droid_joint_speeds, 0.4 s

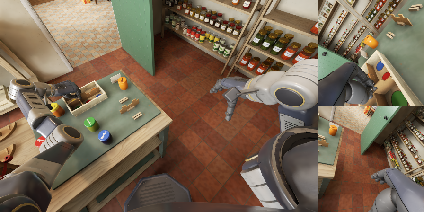R joints 76 55 -46 140 65 -116 32, 326 -275 1050, 0 0 -100, 100 0 0, 96, tips 15 -12 123, 21 106 124, 4 106 125, -13 107 122, -28 104 102. L joints 17 52 29 44 24 -87 -101, 628 340 848, 25 -2 -97, -48 87 -14, 0, tips 14 -54 118, 20 -49 125, 4 -37 118, -10 -43 57, -22 -41 52. Torso joints 579. Base. Camera 98 -15 1429, 55 -10 -83, -18 -98 0

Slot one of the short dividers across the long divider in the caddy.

[0.00, 0.00, 0.00, 0.00, 0.00, 0.00, 0.00, 0.00, 0.000, 0.000, 0.000, 0.000, 0.000, 0.000, 0.000, 0.000, 0.000, 0.000, 0.000, 0.000, 0.000, 0.000, 0.000, 0.00, -0.01, 0.00, -0.01, 0.00, 0.01, -0.01, 1.00, 0.003, -0.003, -0.002, -0.002, 0.004, -0.004, 0.003, 0.000, -0.001, 0.000, 0.000, 0.000, -0.001, 0.000, -0.003, -0.001, 0.000, 0.000, 0.002]
